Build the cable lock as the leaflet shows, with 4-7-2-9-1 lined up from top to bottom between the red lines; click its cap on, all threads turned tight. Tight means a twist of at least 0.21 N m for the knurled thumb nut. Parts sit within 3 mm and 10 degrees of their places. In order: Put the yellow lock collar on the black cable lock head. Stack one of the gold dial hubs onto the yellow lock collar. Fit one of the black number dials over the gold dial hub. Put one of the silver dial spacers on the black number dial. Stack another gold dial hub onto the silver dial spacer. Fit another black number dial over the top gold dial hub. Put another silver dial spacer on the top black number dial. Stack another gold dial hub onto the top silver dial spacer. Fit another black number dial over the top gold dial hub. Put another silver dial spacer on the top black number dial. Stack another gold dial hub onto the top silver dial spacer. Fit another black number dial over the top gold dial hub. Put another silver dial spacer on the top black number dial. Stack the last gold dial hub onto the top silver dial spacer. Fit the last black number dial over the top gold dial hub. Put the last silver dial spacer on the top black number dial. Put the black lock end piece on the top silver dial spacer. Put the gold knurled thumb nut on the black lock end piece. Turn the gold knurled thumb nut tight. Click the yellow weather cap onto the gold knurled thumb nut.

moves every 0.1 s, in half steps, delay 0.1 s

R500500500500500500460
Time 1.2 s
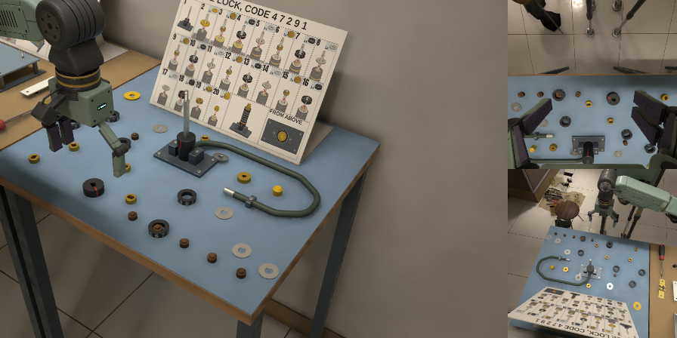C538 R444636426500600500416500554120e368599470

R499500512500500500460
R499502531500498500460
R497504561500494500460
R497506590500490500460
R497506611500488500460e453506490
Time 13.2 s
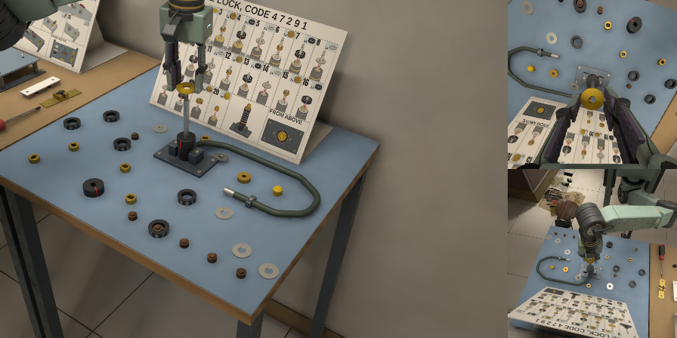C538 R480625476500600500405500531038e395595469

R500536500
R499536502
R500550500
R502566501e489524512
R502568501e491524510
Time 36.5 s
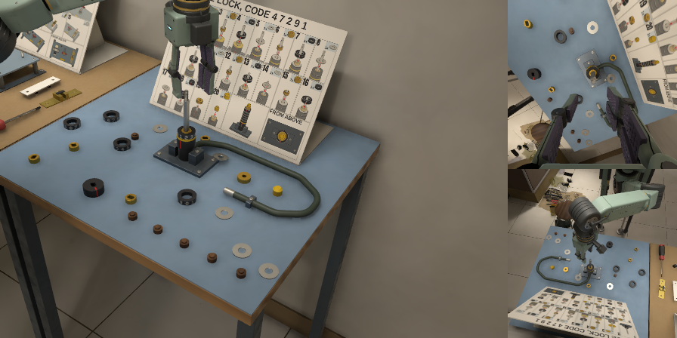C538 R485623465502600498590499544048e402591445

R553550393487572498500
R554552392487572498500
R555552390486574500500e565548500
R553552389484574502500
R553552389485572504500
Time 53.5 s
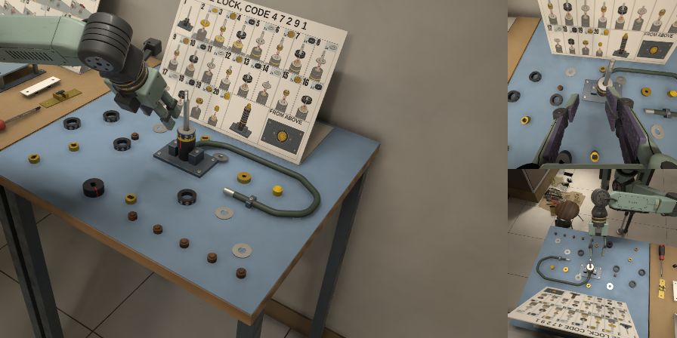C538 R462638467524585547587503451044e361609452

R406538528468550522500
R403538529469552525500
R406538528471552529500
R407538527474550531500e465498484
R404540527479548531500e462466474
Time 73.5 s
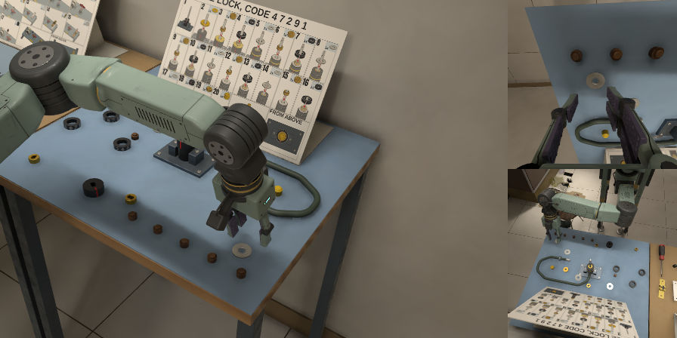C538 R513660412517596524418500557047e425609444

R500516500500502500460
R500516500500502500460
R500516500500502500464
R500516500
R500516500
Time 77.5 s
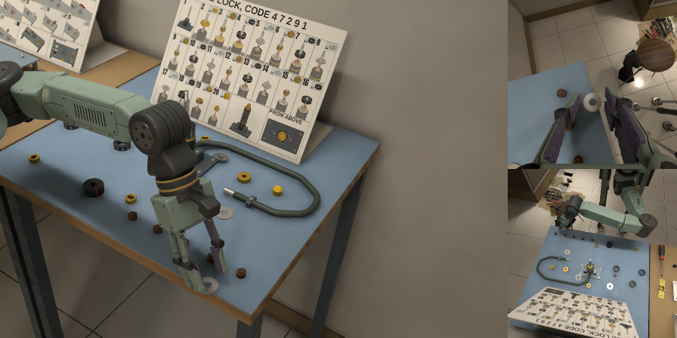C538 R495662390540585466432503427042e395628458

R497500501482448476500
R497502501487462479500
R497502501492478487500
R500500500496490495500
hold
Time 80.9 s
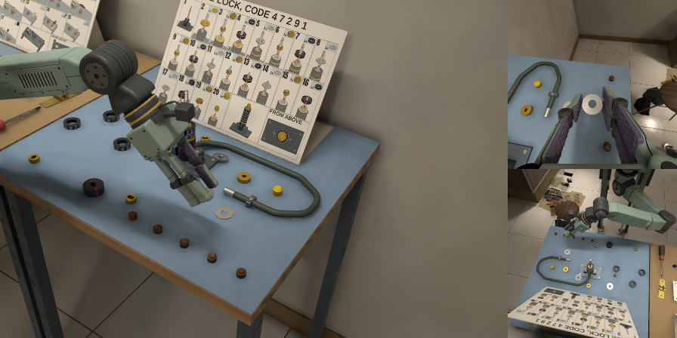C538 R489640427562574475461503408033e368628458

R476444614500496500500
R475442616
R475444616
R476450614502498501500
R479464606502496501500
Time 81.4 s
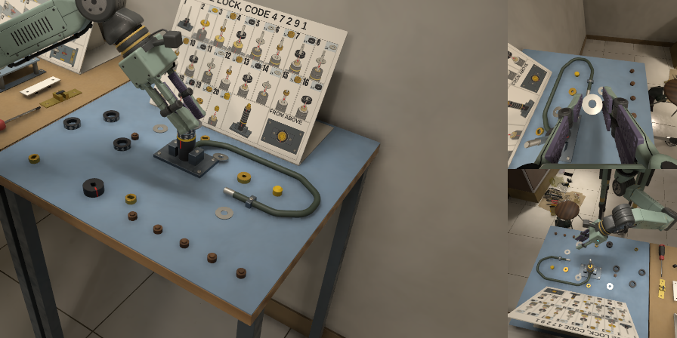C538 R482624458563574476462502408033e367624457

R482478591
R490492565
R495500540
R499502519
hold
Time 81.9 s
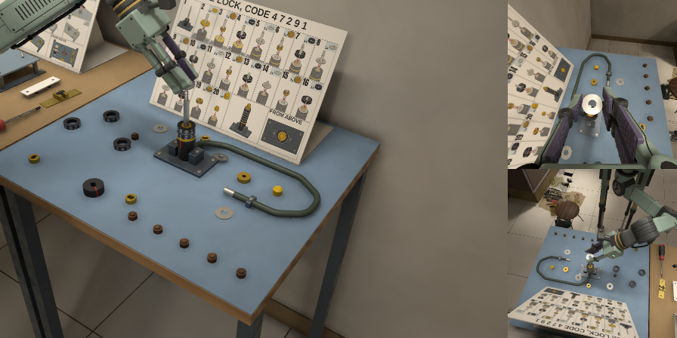C538 R478620476563574477463502407033e370622457

hold
hold
hold
R500512500
R501526498
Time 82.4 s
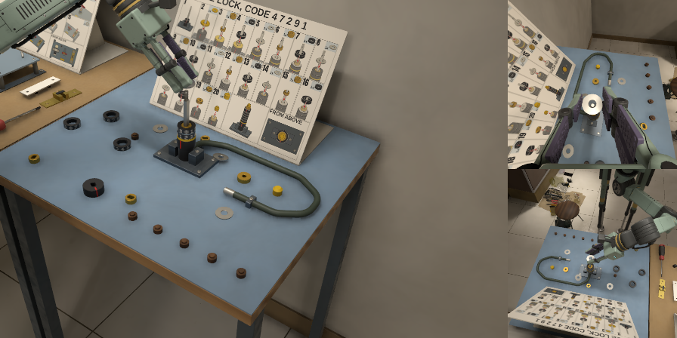C538 R479621476563574478464503407033e370622457

R500536500
R500536500
R500536500
R500536500
R500546500
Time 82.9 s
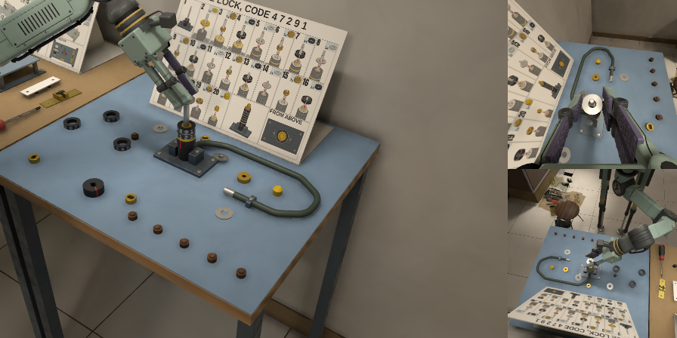C538 R479631476563574478464503407033e367629458

R500556500
R500550500
R500532500
R500516500
hold
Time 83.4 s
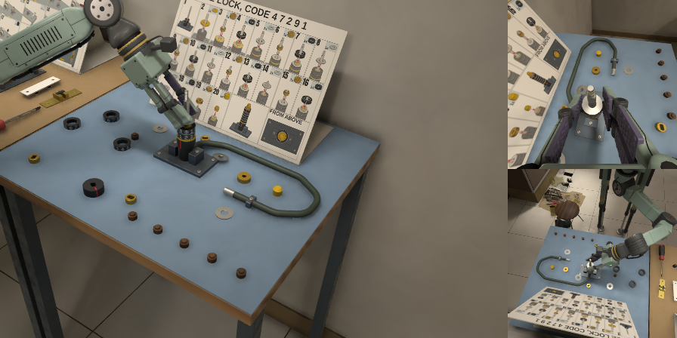C538 R479642476563574478464503407033e365635457

hold
hold
R500500500500500500511
hold
hold
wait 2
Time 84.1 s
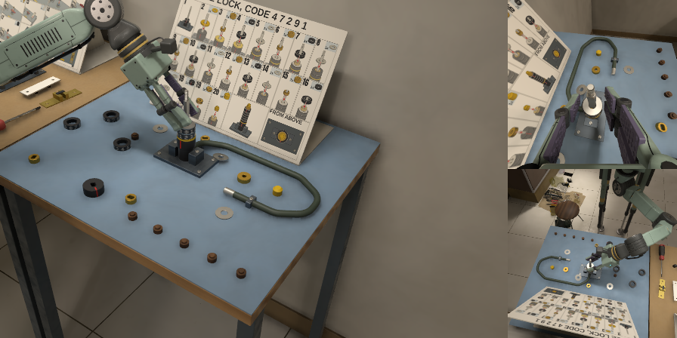C538 R479642476563574478464503407044e365635457

hold
R493492503
R481480507
R471466511
R464456514
R462456513501504503500
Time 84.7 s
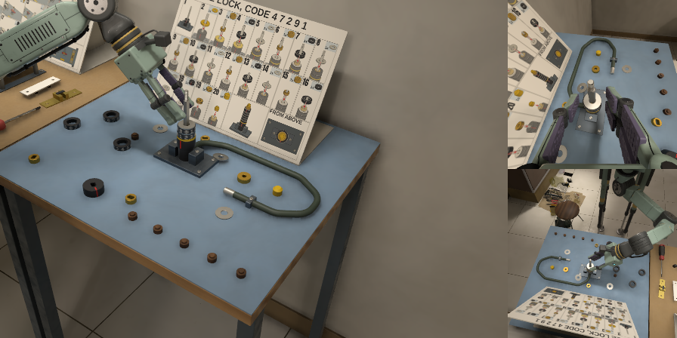C538 R474636478563574478464503407044e363632457

R466462511503510507500
R473468511503518509500
R475470515505522513500
R489482517507524514500
R508500517508524513500
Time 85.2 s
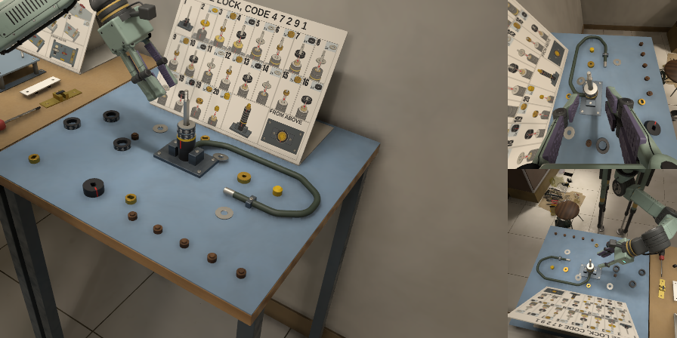C538 R466627482553580472451503413044e368622457

R528520519512530515500
R544534520517540521500
R555542523524550526500e622450488
R558546525529556525500e628454478
R553546526531556521500
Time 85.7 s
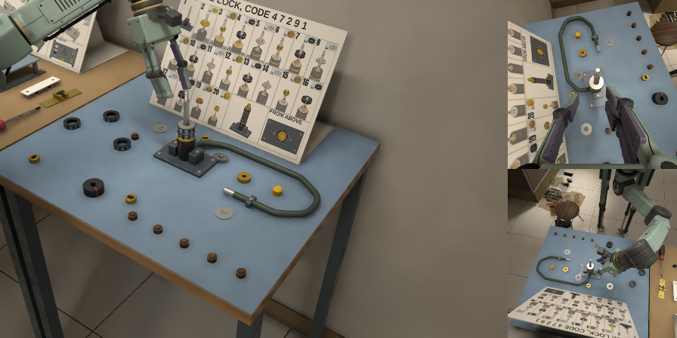C538 R476634487526592470422502438044e396612455

R553552526533556520500
R548560523535554516500
R538570519535552512500
R526572515532544507500
R515560510522532503500
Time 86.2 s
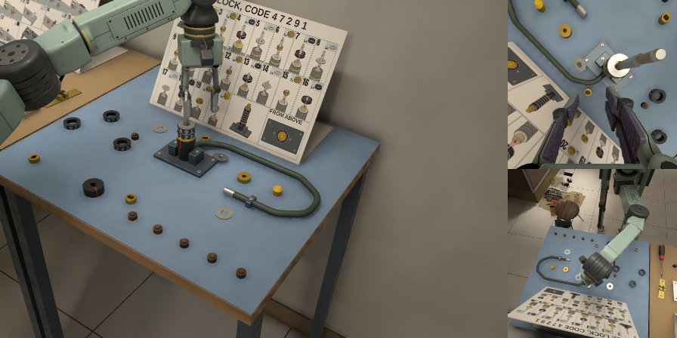C538 R488650493501600492401500485044e413614451

R505544503513520502500
R502532501
R502522501
R500510500
hold
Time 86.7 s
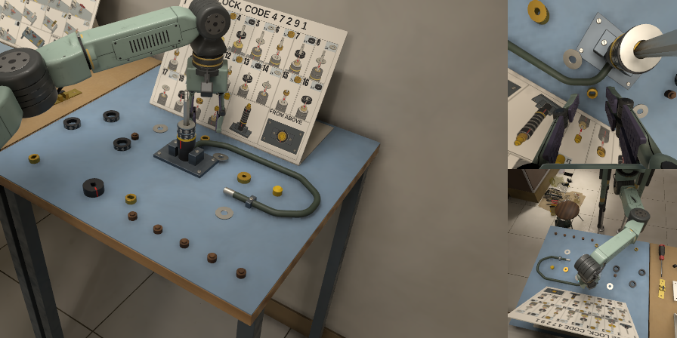C538 R489659494500600500400500497044e411617453

hold
hold
hold
R500516500500502500489
R500530500500504500500
R501532503
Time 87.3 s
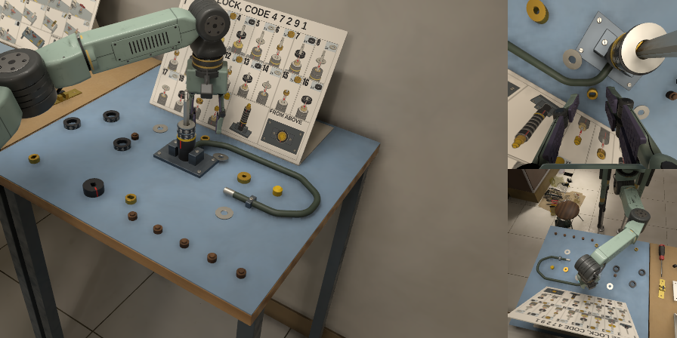C538 R489662494500600500400500498041e410619453

R500524500
R501512498
R500504500
hold
hold
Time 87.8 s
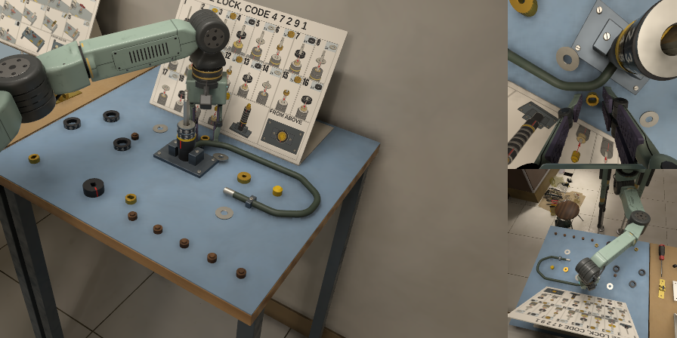C538 R489666494500600500400500498033e409620454

hold
R501500498500500500483
hold
R500500500
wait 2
R500500500500500500494
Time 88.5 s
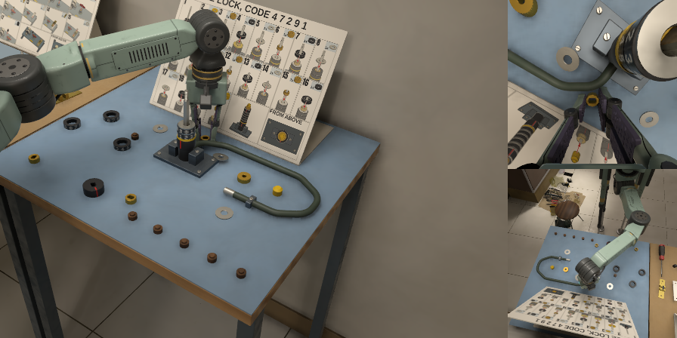C538 R489666494500600500400500498020e409620454

hold
hold
R500492500
R500478500
R500462500501494498500
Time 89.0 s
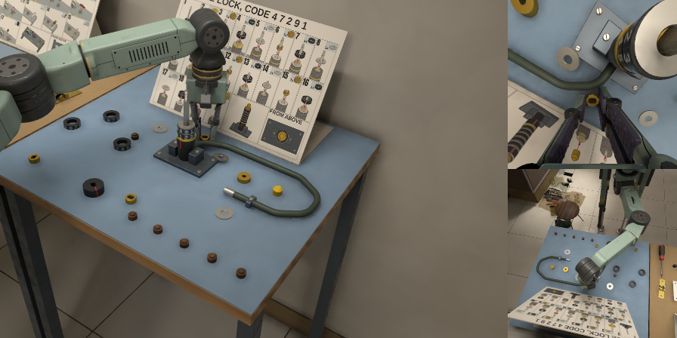C538 R489664494500600500400500498020e410619453

R498450499500482500500
R498432496500466500500
R497416491500452500500
R490400483500438500500
R486390474500424500500
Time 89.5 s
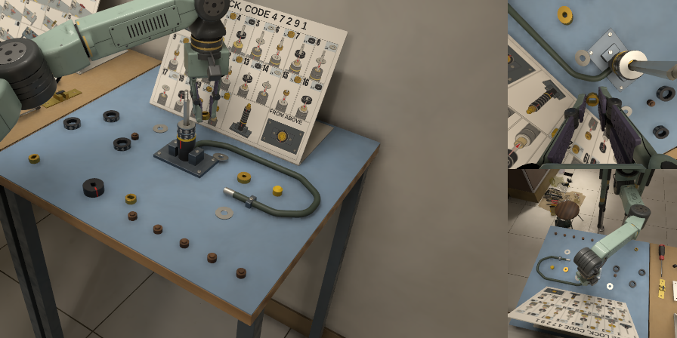C538 R488644492501600500407501462020e411609450

R483390464500422500500
R479406457499432502500
R474430453499446502500
R474460456499462502500
R478482461497476501500
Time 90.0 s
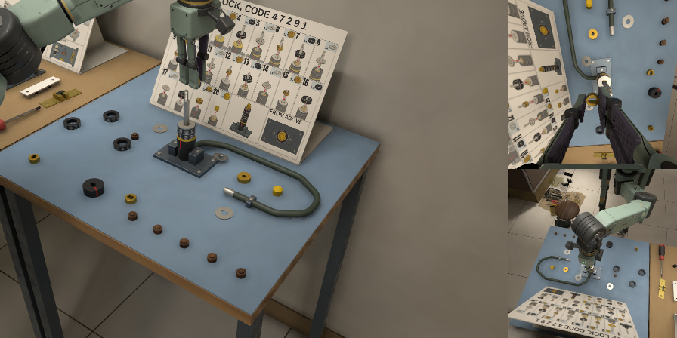C538 R482621480500600501443501418020e406596447

R482494469498490499500
R489500481
hold
R500502500499500502500
hold
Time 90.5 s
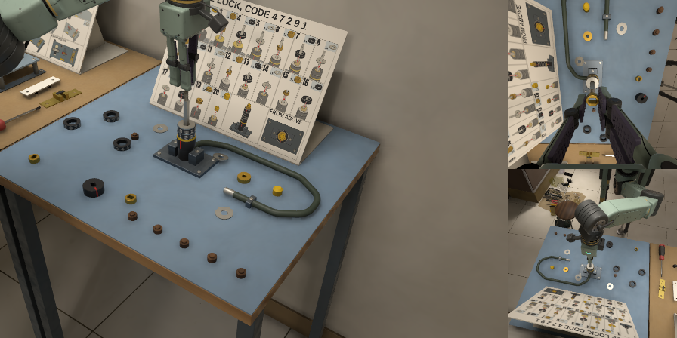C538 R479621476500600500447500415020e401596448

R500500500
hold
hold
R500512500
R500524500
R502534501
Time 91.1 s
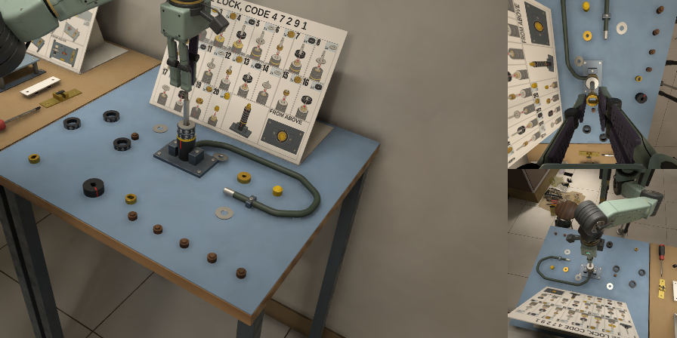C538 R479622476500600500447500415020e401597449

R502538501
R500540500
R500538500
R500550500
R500562500
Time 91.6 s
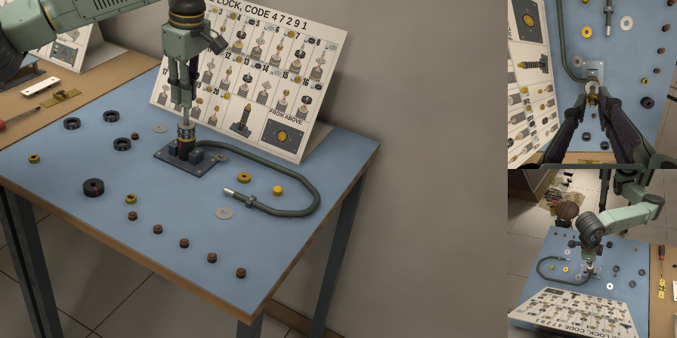C538 R480633476500600501447500415020e398602452

R500554500
R500534500
R500516500
hold
hold
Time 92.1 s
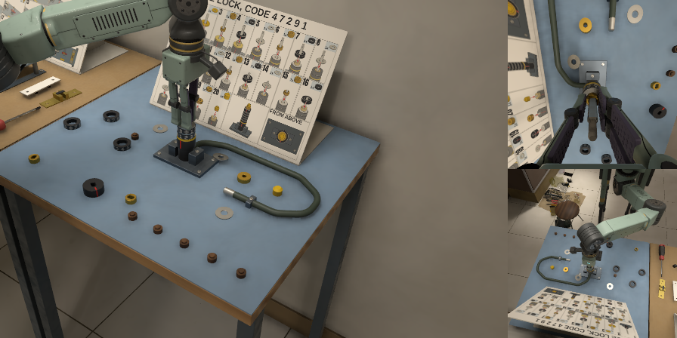C538 R480643476500600500447500415020e396606453

R500502500500500500529
hold
hold
hold
hold
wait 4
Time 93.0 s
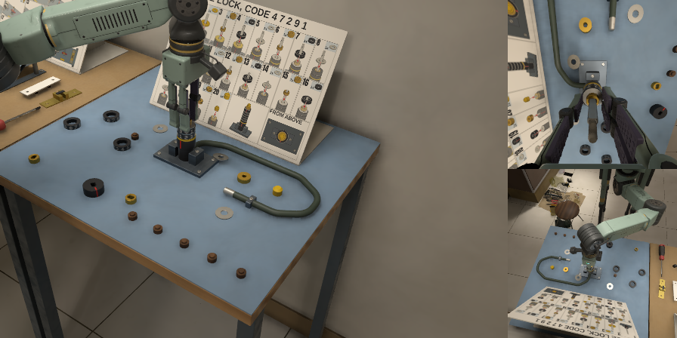C538 R480643476500600500447500415040e396607454

hold
hold
hold
R500490500
R500474500
R500452500500496500500
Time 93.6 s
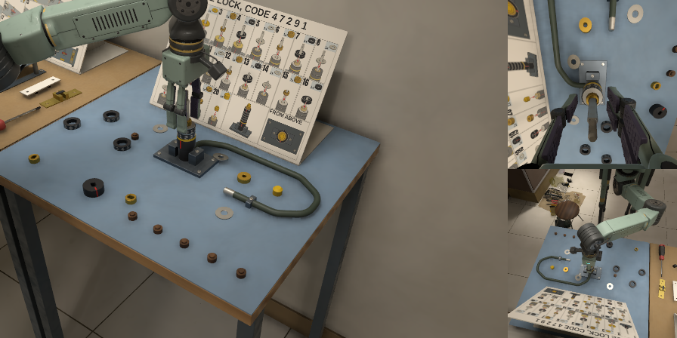C538 R480642476500600500447500415049e396605453

R500434500500490500500
R497424501500484500500
R492428502500482500500
R479444505502480501500
R463468511502482504500
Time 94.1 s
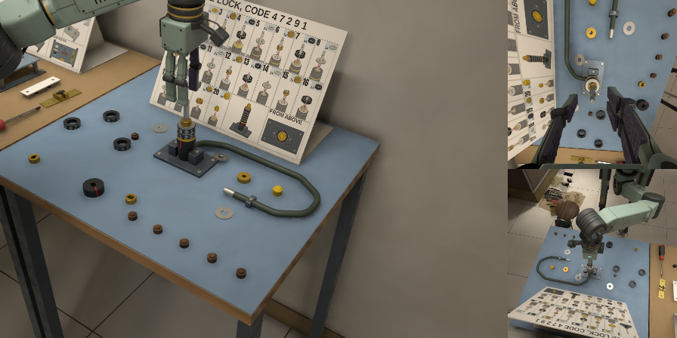C538 R478624476500600500458500409049e399596449

R442498518502480511500
R423524525505472518500
R418550529508466524500
R422578527506464531500
R432598522504464534500
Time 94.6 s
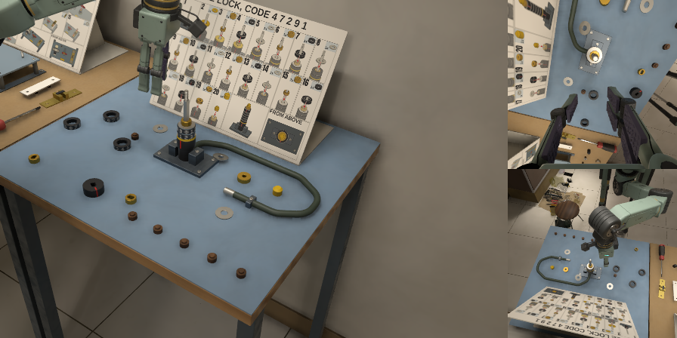C538 R460629482484599503482501402049e388597450

R446602516502466533500
R462592510501472527500e508526510
R478578504499482519500e512510503
R489560502499488512500e510502500
R496540502e504504501
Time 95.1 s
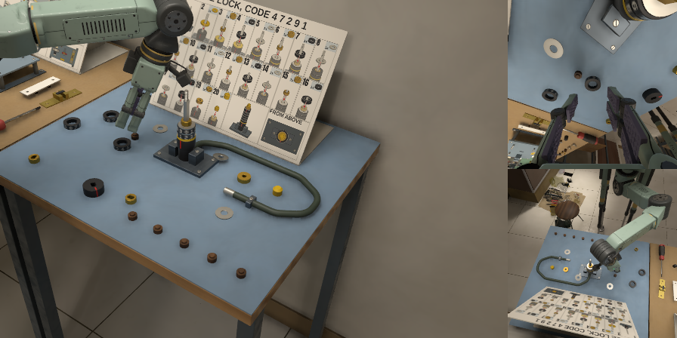C538 R449654485460592497508500400049e390602453

R500520500
hold
R500502500
hold
hold
hold
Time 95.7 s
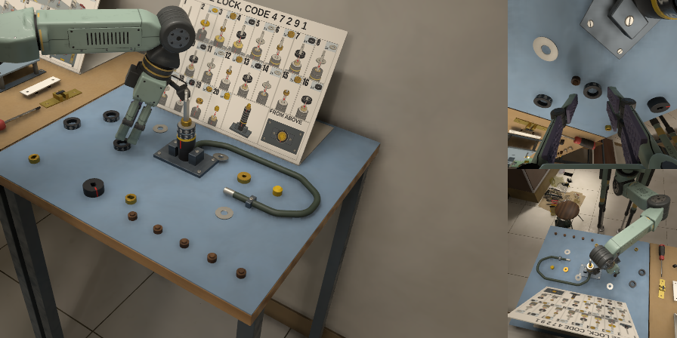C538 R448658485460591497509500400049e390603453

R497502501500500493500
R493504500501500484500
R488506499502500472500
R487508498502500465500
R487510498502500461500
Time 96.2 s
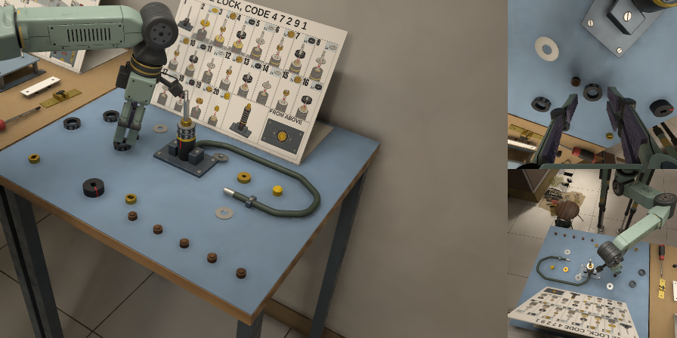C538 R446660485477597498509500400049e376603453

R487510498503500463500
R490514500503500471500
R493520500501500481500
R498524499500500490500
R500522500
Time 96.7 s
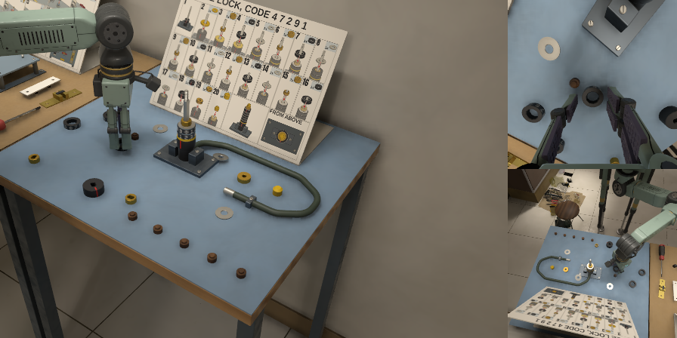C538 R444664485500600500509500400049e360608452

R500514500
hold
hold
hold
R500500500500500500483
hold
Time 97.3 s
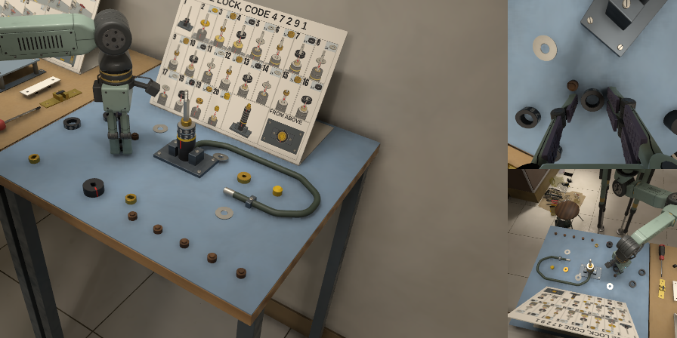C538 R444666485500600500509500400048e360609452

hold
hold
hold
hold
R500500500500500500492
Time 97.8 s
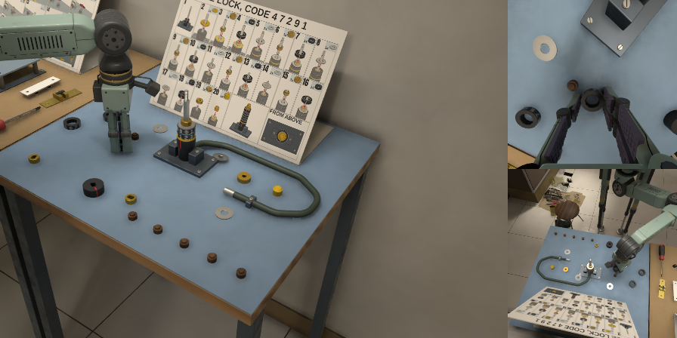C538 R444666485500600500509500400037e360609452

hold
R500490500
R500474500500498500504
R504452498500494500500
R512434496500490500500
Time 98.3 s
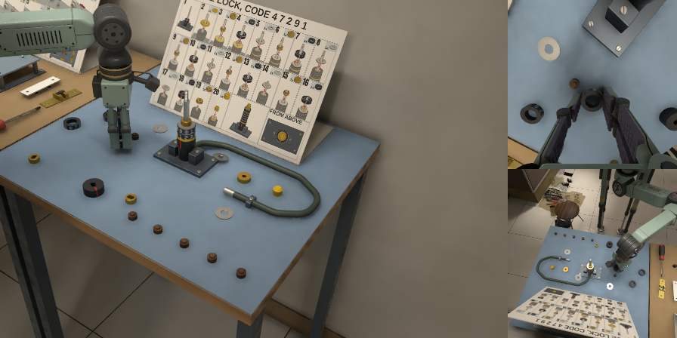C538 R444660485500600500511500401037e360607452

R526414494500484500500
R541400489499476502500
R553390485499470502500
R559390484502466501500
R567400483502466501500
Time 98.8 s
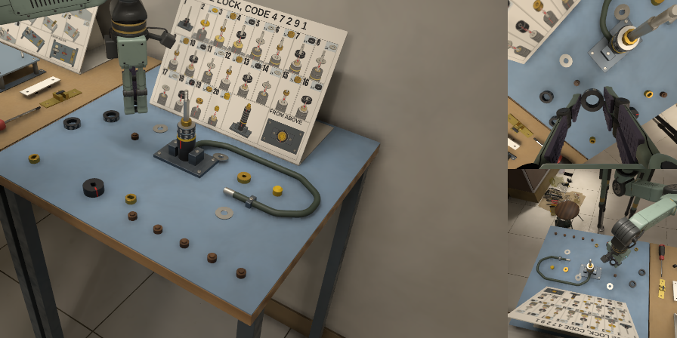C538 R456633482500600500534500406037e375593448

R577420479500470500500
R581448480500476500500
R584474479500480500500
R567494483503488499500
R547500488
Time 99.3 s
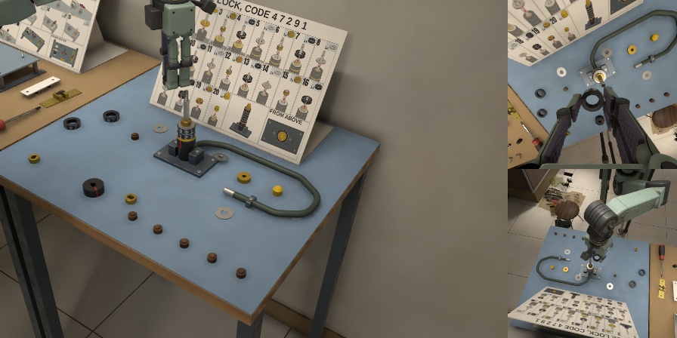C538 R477620476499600500553500415037e398588444

R523500494501498498500
R508502498
R502502501
hold
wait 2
R500514500
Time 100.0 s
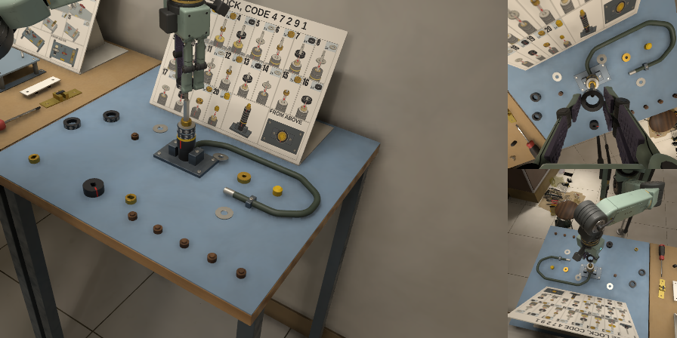C538 R480621476500600500554500416037e400588444

R502532501
R502548501
R500560500
R500560500
R500558500
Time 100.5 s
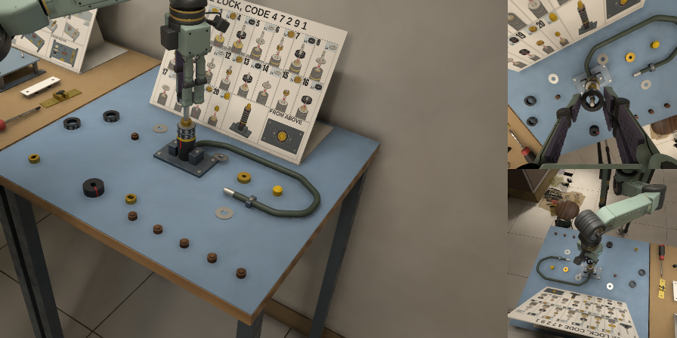C538 R480632476500600500554500416037e397593447

R500546500
R500532500
R498524499
R500520500
R500512500
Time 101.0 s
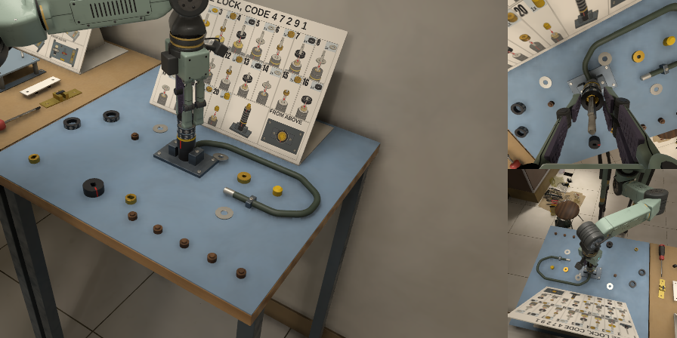C538 R480642476500600500554500416037e395596449

hold
hold
R500502500500500500511
hold
hold
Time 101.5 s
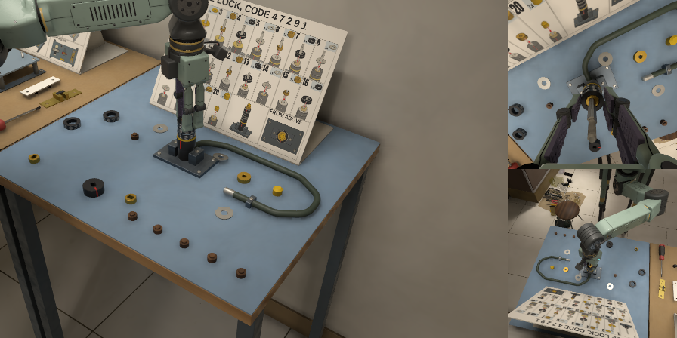C538 R480643476500600500554500416042e394596450

hold
hold
hold
R500492500
R500478500
R500464500500506500500
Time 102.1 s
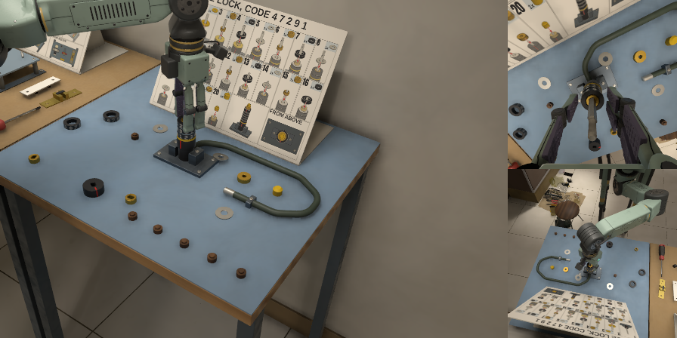C538 R480641476500600500554500416048e395596449

R500456500500520500500
R500444500500536500500
R500430500500554500500
R504432493499560502500
R510448485501556503500
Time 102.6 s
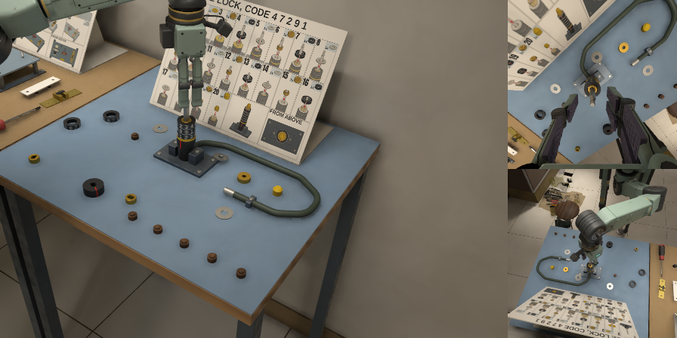C538 R480625475500600500519500402048e399592446

R516474472501554503500
R524498461501560506500
R528522451502568508500
R532540449503578509500
R529548450505584511500
